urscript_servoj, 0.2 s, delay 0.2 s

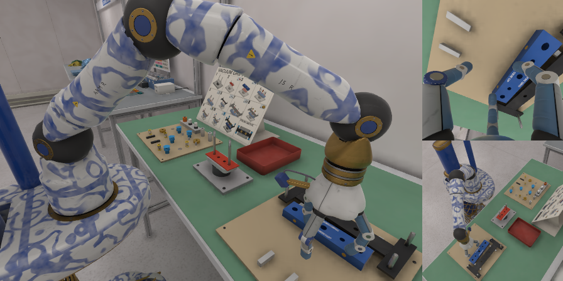R joints 49 44 2 75 -2 61 -48, 433 -417 906, 0 0 -100, 100 2 0, 82, tips 0 -49 147, 42 24 147, -42 24 147. Torso joints 505. Base. Camera 92 -544 1269, 49 75 -44, 83 -56 -1
servoj([0.8624, 0.7644, 0.0364, 1.3127, -0.0305, 1.0681, -0.8436])
rq_move(108)
set_thumb([0.000, -0.049, 0.147])
set_index([0.042, 0.024, 0.147])
set_middle([-0.042, 0.024, 0.147])
set_torso([0.505])
set_base([0.000, 0.000, 0.0000])

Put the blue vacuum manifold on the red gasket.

servoj([0.8162, 0.8044, 0.0413, 1.2387, -0.0351, 1.1027, -0.8114])
rq_move(107)
set_index([0.043, 0.024, 0.147])
